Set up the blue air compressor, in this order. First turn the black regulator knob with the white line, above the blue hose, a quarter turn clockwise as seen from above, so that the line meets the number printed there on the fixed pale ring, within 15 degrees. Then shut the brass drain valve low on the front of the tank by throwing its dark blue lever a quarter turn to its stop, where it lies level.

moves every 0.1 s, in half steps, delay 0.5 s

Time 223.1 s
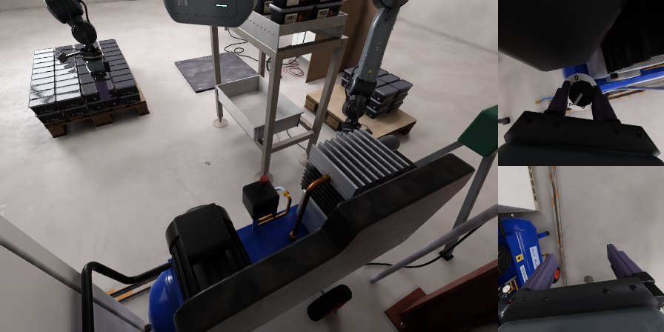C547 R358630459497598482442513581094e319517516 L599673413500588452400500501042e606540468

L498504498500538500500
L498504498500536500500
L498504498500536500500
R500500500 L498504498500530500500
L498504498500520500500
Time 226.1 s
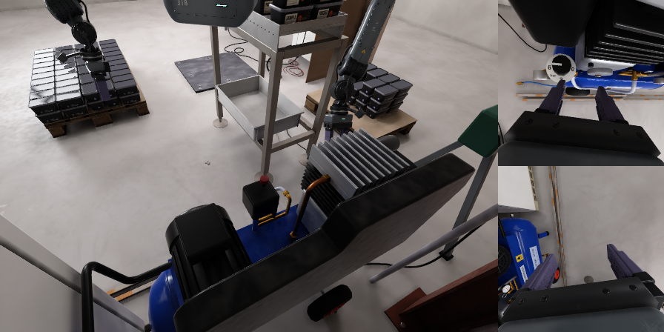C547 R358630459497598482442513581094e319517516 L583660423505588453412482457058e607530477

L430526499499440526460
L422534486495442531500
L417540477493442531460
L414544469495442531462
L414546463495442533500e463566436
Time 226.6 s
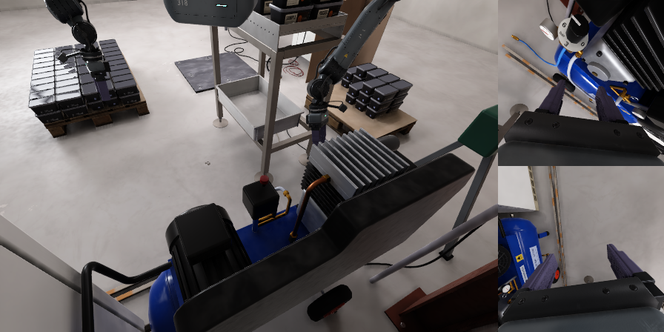C547 R358630459497598482442513581094e319517516 L568663428517590459456470415058e606539469

L415548461493442533500
L415548461493442533500
L416546463495442533500
L415546461493442533500
L415546461493442533500
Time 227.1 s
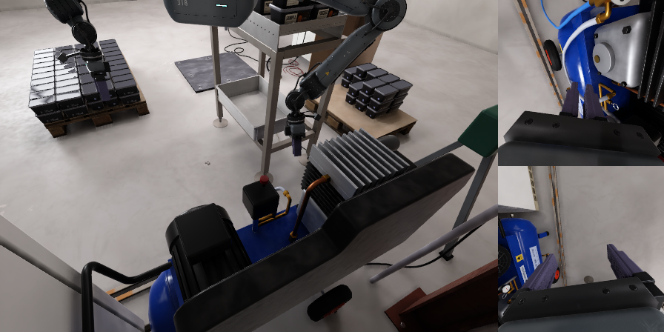C547 R357630459497598482442513581094e319517516 L545674422511592463517461409000e599556454

L416546463493442533500
L417546460493442533500e440566488
L417546460493442531500e437564493
L415544459493442531500e432566501
L426540466495450529500e438556506
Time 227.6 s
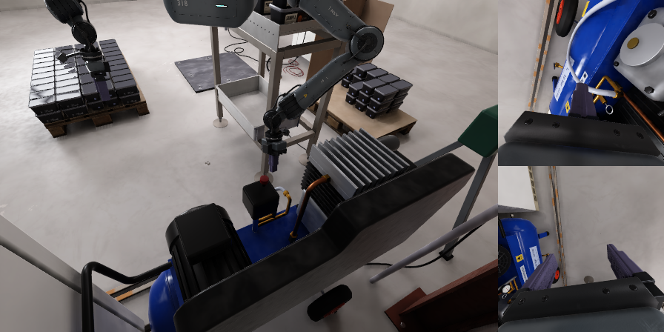C547 R358630459497598482442513581094e319517516 L522687411504592461572471437000e586576444

L447530475496464523500e454540505
L472516483497478512500
L489506493
L498500498
L500500500498500500500
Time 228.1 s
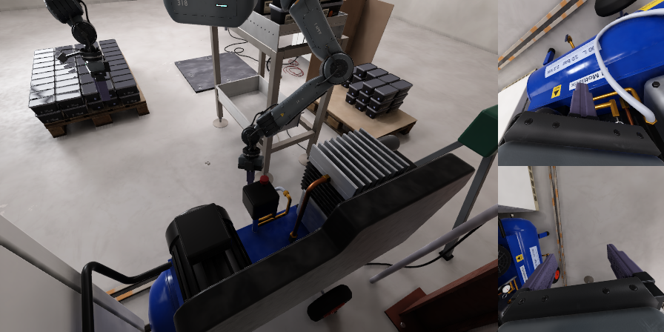C547 R357630459496598482442512581094e319517516 L499700400499590457599494485000e568593444

hold
hold
hold
R500502500
R500508500e500508500 L502506500e502506500
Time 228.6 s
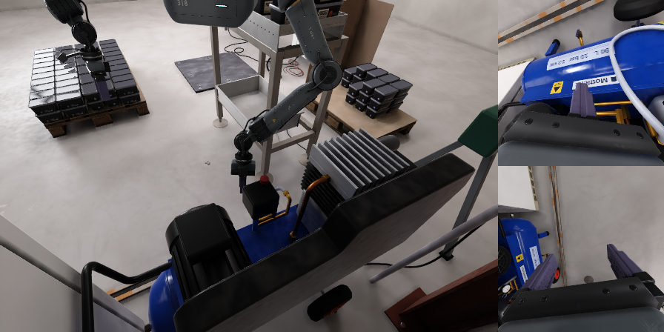C547 R358630459497598482442513581094e319517516 L495702398498590456600500495000e564597444

R500516500e500516500 L500516500e502516500
R500522500e500524500 L500524502e500524500
R500530500e500530500 L500530500e500530502
R500538500e500538500 L500538500e500538502
R500544500e500544500 L500544500e498542500
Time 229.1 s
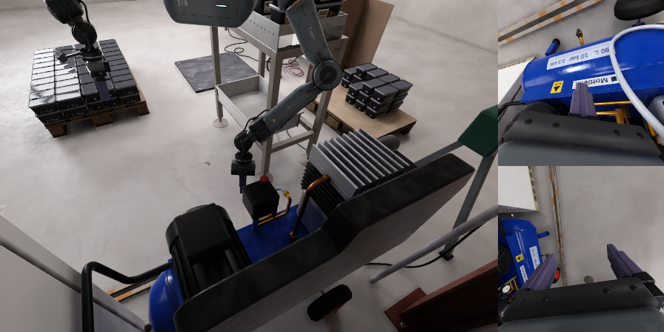C547 R357630459497598482442513581094e319518516 L495702398498589455600500495000e564597444

R500550500e498550498 L500550500e494544501
R500546500e498546498 L500546500e496542500
R500540500e500538500 L500540500e500540500
R500540500e500538500 L500540500e500540500
R502538500e500538500 L500538500e502540500
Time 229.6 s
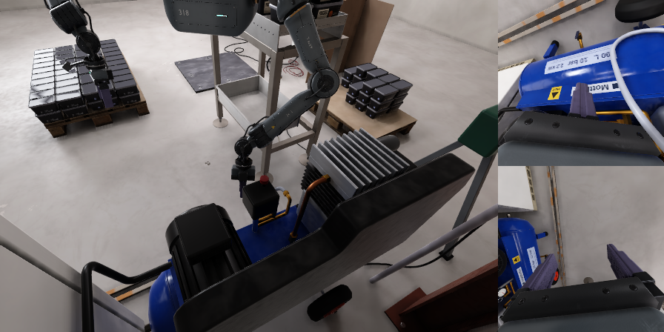C547 R357640459497598482442513581094e319527516 L495712398498589455600500495000e564606444

R502542500e500542500 L500542500e500542500
R500542500e500542500 L500540500e500540500
R500538500e500538500 L500538500e502538500
R500538500e500538500 L500540500e500540500
R500540500e500540502 L500540500e500540500
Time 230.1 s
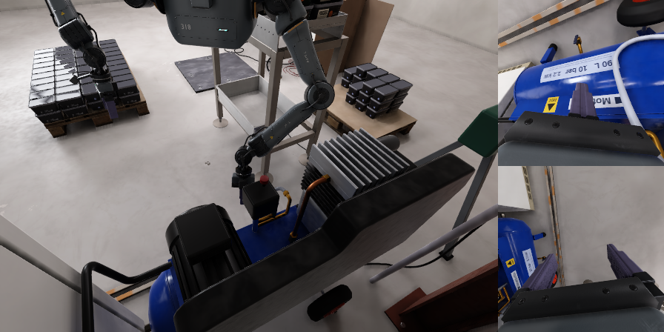C547 R358652459497598482442513581094e319539516 L495724398498589455600500495000e563618444

R500538500e500538502 L500538500e502538500
R500540500e500540500 L500540500e500540500
R500540500e500540500 L500540500e500540500
R500540500e500538500 L500538500e500540500
R500542500e500540500 L500540500e500540500
